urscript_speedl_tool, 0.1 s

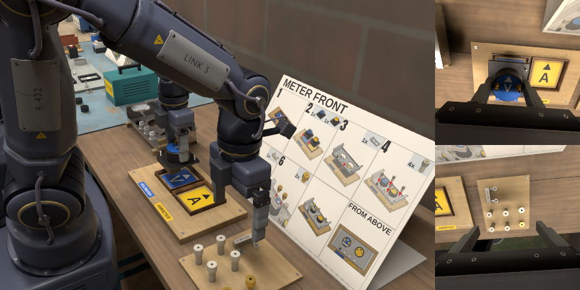R 33 446 558, 0 100 0, 52 0 -85, 110. L -99 499 864, 1 100 0, 52 0 -86, 57. Base. Camera 595, 0 49 87, 100 0 0

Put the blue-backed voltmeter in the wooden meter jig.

speedl(in_tool([0.000, 0.000, 0.000, 0.00, 0.00, 0.00]), a=5) # right
rq_move(0) # right
speedl(in_tool([-0.010, 0.010, 0.070, 0.00, 0.00, 0.00]), a=5) # left
rq_move(146) # left
set_base([0.000, 0.000, 0.00])
